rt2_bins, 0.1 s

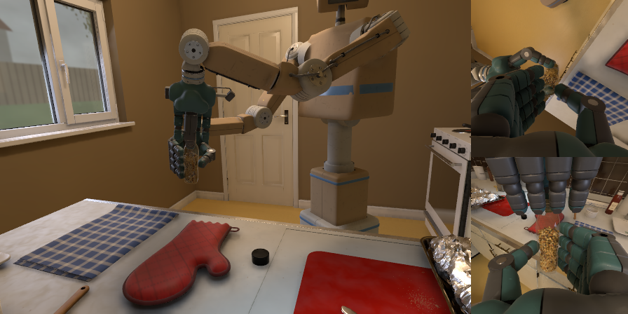R 683 55 1056, 31 90 -30, 95 -30 8, 38, tips 0 -35 180, 43 29 184, 14 29 184, -14 29 184, -43 29 184. L 687 102 1141, 0 -42 -91, 33 86 -39, 19, tips 0 24 179, 43 -21 183, 14 -21 183, -14 -21 183, -43 -21 183. Camera 889 921 1259, -38 -90 -22, -92 40 -5

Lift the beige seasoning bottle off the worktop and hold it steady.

0 128 128 128 128 128 128 218 128 129 127 128 128 128 128 128 128 128 128 128 128 128 128 128 128 128 128 128 128 248 128 128 128 128 128 128 128 128 128 128 128 128 128 128 128
